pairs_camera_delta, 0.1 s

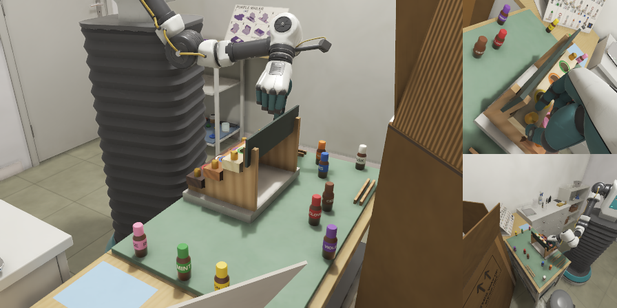R 118 -89 980, 0 90 43, -32 41 -85, 12, tips 16 28 124, 15 66 126, 7 43 70, -10 41 63, -22 40 57. Base. Camera 513, 0 -90 -43

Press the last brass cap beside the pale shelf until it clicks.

position x=-3 y=-8 z=-16 grip=-1 thumb thumb_x=+1 thumb_y=+0 thumb_z=+0 index index_x=+0 index_y=+0 index_z=+0 middle middle_x=+0 middle_y=+0 middle_z=+2 ring ring_x=+0 ring_y=+0 ring_z=+2 little little_x=+0 little_y=+0 little_z=+2 | base forward=+0 left=+0 turn_left=+0.0
